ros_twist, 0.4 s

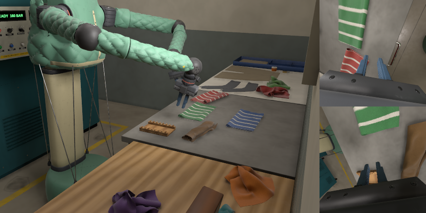R 861 -122 907, -26 -2 -97, 96 6 -26, 20. L 699 219 893, 34 2 -94, -94 -6 -34, 28. Base. Camera 1507 -1450 1393, -48 82 -32, 86 51 2

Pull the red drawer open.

right_twist: {linear: {x: 0.000, y: 0.000, z: 0.000}, angular: {x: 0.00, y: 0.00, z: 0.00}}
right_gripper: {position: 0.020}
left_twist: {linear: {x: -0.139, y: 0.028, z: -0.069}, angular: {x: 0.02, y: -0.50, z: 0.00}}
left_gripper: {position: 0.031}
cmd_vel: {linear: {x: 0.000, y: 0.000}, angular: {z: 0.000}}
